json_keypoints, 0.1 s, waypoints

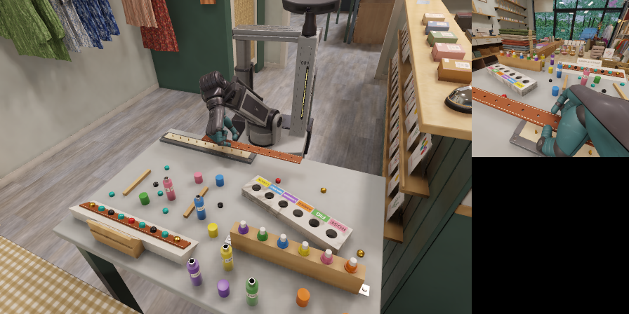R 540 25 54, 6 57 -82, 99 -10 0, 7, tips 18 27 104, 18 67 105, 7 33 70, -8 28 65, -17 31 57. Base. Camera 1221 309 581, -73 -29 -62, -34 94 -5
{"arm": {"points": [533.5, -42.6, 152.3, 526.7, 26.7, 53.6, 554.1, 23.8, 53.5], "thumb": [18.0, 27.3, 104.4], "index": [17.6, 67.0, 105.0], "middle": [6.7, 32.5, 70.4], "ring": [-8.1, 28.1, 64.5], "little": [-17.3, 30.6, 56.5]}, "base": [0.0, 0.0, 0.000]}

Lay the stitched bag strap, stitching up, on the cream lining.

{"arm": {"points": [525.0, -122.6, 152.4, 524.0, -53.2, 53.9, 543.8, -56.1, 53.7], "thumb": [17.4, 34.9, 101.3], "index": [18.8, 59.5, 101.9], "middle": [6.7, 32.3, 70.7], "ring": [-8.3, 28.3, 63.3], "little": [-16.4, 30.6, 57.5]}, "base": [-0.3, 0.4, 0.000]}
